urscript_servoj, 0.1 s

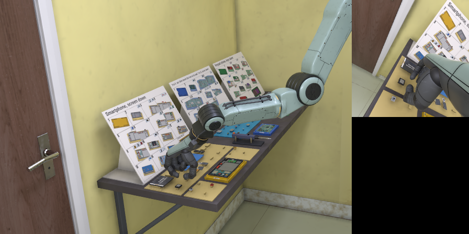R joints -48 24 66 -31 -68 58, 562 409 35, 0 -1 -100, 100 -7 0, 7, tips 22 38 129, 24 76 131, 8 52 89, -13 48 80. Torso joints 770. Base. Camera -142 1501 649, 52 -80 -29, -85 -52 -9
servoj([-0.8389, 0.4104, 1.1484, -0.5386, -1.1889, 1.0117])
rq_move(239)
set_thumb([0.022, 0.038, 0.129])
set_index([0.024, 0.076, 0.131])
set_middle([0.008, 0.052, 0.089])
set_ring([-0.013, 0.048, 0.080])
set_torso([0.770])
set_base([0.000, 0.000, 0.0000])

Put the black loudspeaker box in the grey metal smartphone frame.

servoj([-0.8502, 0.4494, 1.0774, -0.5482, -1.1606, 1.0420])
set_index([0.023, 0.076, 0.131])
set_ring([-0.013, 0.049, 0.079])
